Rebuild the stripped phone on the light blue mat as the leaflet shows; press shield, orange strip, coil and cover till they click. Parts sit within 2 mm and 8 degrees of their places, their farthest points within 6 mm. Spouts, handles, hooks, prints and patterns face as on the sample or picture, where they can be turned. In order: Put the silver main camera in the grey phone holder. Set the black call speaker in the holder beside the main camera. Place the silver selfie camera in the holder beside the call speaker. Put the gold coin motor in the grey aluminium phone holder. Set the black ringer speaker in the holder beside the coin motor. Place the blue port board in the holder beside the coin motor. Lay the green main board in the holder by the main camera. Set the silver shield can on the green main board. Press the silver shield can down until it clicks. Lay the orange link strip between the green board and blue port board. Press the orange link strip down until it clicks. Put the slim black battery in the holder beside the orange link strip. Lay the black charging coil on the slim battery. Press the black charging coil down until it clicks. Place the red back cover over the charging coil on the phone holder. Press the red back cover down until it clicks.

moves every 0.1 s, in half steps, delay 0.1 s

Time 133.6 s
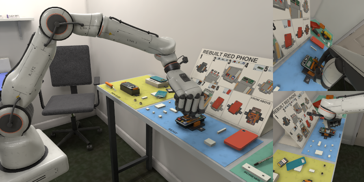C521 R548597434499600499556500417017t525540667i523594670m509561597r486557587l470557578e432508425

R499460497t499449509i498553507m500501508r500498504
R501476498t498469498i502525498r500500503l500500504
R498488499i502508498r500501502
Rt498494498r500501502l500499502
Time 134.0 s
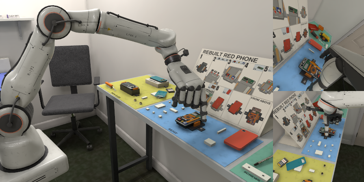C521 R548591434498600499556500417096t522487676i522647677m509562605r486556591l470557583e431507425

Rr500501502
hold
Rt500499500
hold
R499500497
hold
